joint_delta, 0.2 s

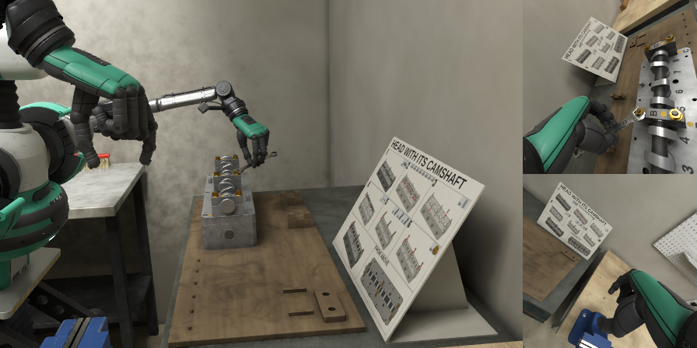R joints 117 88 -52 121 -81 106 -147, 348 -346 1216, 0 0 -100, 100 1 0, 30, tips 15 16 125, 15 78 126, 6 44 74, -10 40 66, -22 39 59. L joints 116 77 -100 82 118 -69 -49, 537 415 1014, 5 2 -100, -65 76 -2, 8, tips 14 -35 124, 23 -58 125, 7 -58 124, -10 -43 56, -22 -42 51. Torso joints 222. Base. Camera 492 -945 1341, 5 97 -26, 100 -6 -5

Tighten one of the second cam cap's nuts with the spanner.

R499501499500500499499501t500500500m500500500r500500500l500500500 L496479500475521484462492t502477491i499510496m499510495r500500500l500500500 B500500500
